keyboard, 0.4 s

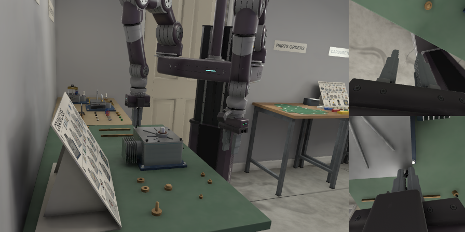R -136 304 1113, 0 100 1, -90 1 -44, 8. L 232 325 936, 0 100 0, -60 0 80, 32. Base. Camera 426, 2 23 97, 100 -8 0

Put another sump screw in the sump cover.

R> f9 x8
